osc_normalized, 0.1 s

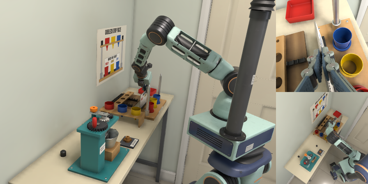R 648 -57 104, 38 -55 -74, -82 -57 0, 3. Camera -479 879 621, 74 -57 -34, -59 -81 7

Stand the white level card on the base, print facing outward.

[0.000, 0.001, -0.002, 0.000, 0.000, 0.000, 0.81]
